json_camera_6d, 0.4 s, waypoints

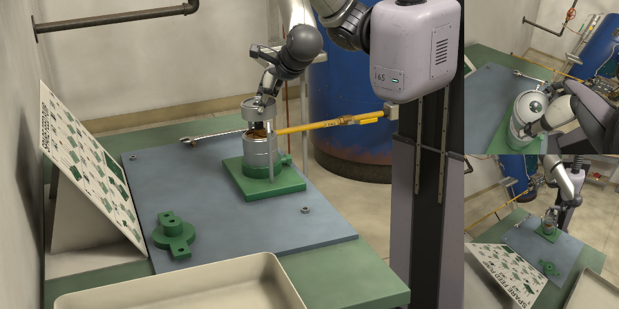R 60 -113 1364, -39 84 37, -1 -41 91, 51, tips 12 -6 105, 13 79 103, 6 38 52, -8 36 47. Base. Camera 658, -8 -91 -41
{"arm": {"position": [0.060, -0.113, 1.364], "rotation": [-0.920, -0.355, -0.166, -0.007, -0.408, 0.913], "gripper": 0.051, "thumb": [0.012, -0.006, 0.105], "index": [0.013, 0.079, 0.103], "middle": [0.006, 0.038, 0.052], "ring": [-0.008, 0.036, 0.047]}, "base": [0.000, 0.000, 0.000]}

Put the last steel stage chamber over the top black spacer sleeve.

{"arm": {"position": [0.063, -0.072, 1.383], "rotation": [-0.920, -0.355, -0.165, -0.008, -0.407, 0.914], "gripper": 0.037, "thumb": [0.014, 0.016, 0.108], "index": [0.014, 0.055, 0.101], "middle": [0.006, 0.038, 0.052], "ring": [-0.008, 0.036, 0.047]}, "base": [0.000, 0.000, 0.000]}
